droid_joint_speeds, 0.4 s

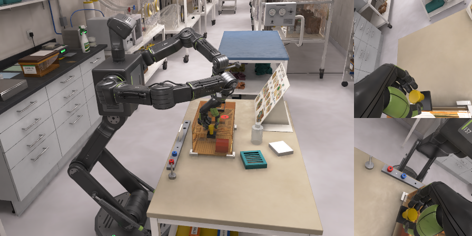R joints 99 29 -98 70 120 -106 -125, 492 -185 1000, 17 -4 -98, -96 20 -17, 27, tips 15 25 124, 21 66 125, 4 69 125, -13 68 122, -28 71 109. L joints 116 21 -122 83 111 -99 165, 499 177 998, 7 -16 -98, 40 -90 18, 28, tips 15 -26 125, 21 -68 125, 4 -68 125, -12 -68 122, -28 -70 109. Torso joints 410. Base. Camera 608 -1460 1665, -19 88 -44, 98 18 -5

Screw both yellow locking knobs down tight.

[0.00, 0.00, 0.00, 0.00, 0.00, 0.00, 0.00, 0.91, 0.000, 0.013, -0.002, 0.000, -0.012, 0.000, 0.000, -0.007, 0.000, 0.000, -0.014, 0.000, 0.002, -0.014, 0.000, 0.00, 0.00, 0.00, 0.00, 0.00, 0.00, 0.00, 0.92, 0.005, -0.046, -0.014, -0.002, 0.024, -0.007, 0.000, 0.012, -0.005, 0.000, 0.009, 0.000, 0.000, 0.012, 0.000, 0.000, 0.000, 0.000, 0.000]
